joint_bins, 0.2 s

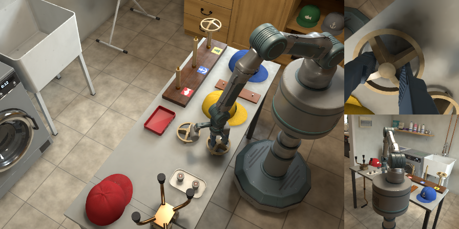R joints -68 58 102 0 20 106, 226 494 44, 0 -1 -100, 61 79 -1, 45. Torso joints 323. Base. Camera -215 1267 1422, 42 -44 -80, -73 -68 0

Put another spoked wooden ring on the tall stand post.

129 113 134 128 137 127 100 128 128 128 128
